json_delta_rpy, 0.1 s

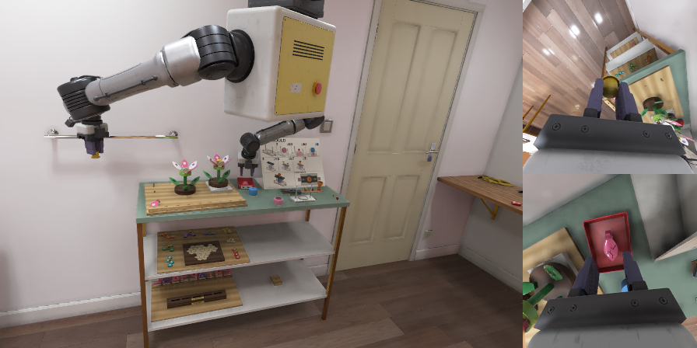R 369 -292 809, 26 -24 -93, -68 -73 0, 40. L 628 297 945, 0 0 -100, 28 -96 0, 22. Base. Camera -567 759 1280, 59 -74 -32, -76 -64 8

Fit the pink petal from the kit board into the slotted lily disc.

{"right": {"position": {"x": -2.4, "y": 1.8, "z": 19.4}}, "left": {"grip": 0.00}}
